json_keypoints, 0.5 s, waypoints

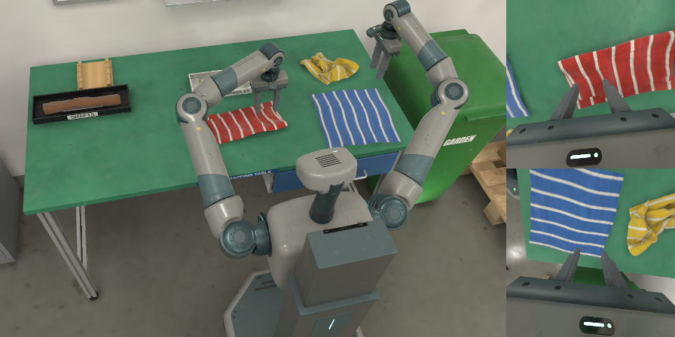R 640 -430 1020, 0 0 -100, 100 1 0, 50. L 622 5 912, 0 0 -100, 0 100 0, 57. Base. Camera -575 408 2195, 58 -18 -80, -23 -97 5
{"right": {"points": [639.6, -429.7, 1140.2, 605.3, -429.8, 1020.1, 674.9, -429.3, 1020.4]}, "left": {"points": [621.8, 5.2, 1032.4, 621.7, 43.7, 912.3, 622.0, -33.7, 912.4]}, "base": [0.0, 0.0, 0.000]}

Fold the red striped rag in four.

{"right": {"points": [639.7, -429.3, 1140.1, 605.4, -429.4, 1020.0, 675.0, -428.9, 1020.2]}, "left": {"points": [617.5, 78.5, 1079.8, 617.6, 118.7, 959.8, 617.8, 38.3, 959.9]}, "base": [0.1, 0.2, 0.000]}
